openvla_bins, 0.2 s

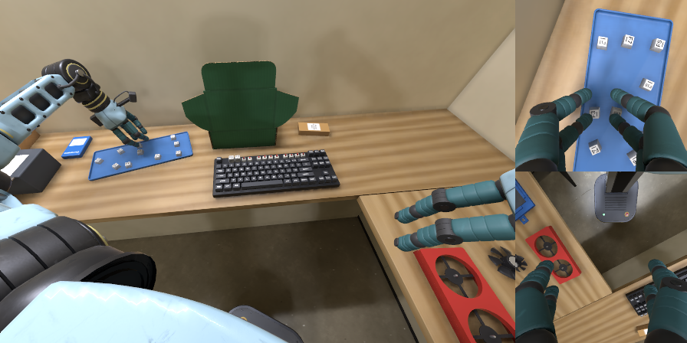R 235 87 214, 0 64 77, -91 -32 27, 112, tips 19 -66 131, 19 66 131, -19 66 131, -19 -66 131. L -389 -113 650, 28 51 82, 47 67 -58, 22, tips 19 19 131, 19 -19 131, -19 -19 131, -19 19 131. Base. Camera 1475, 0 -64 -77

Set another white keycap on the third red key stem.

128 128 128 128 128 128 255 128 128 128 128 128 128 128 128 128 128 128 128 128 128 129 128 128 128 49 128 128 128 128 128 128 128 128 128 128 128 128 128 128 128
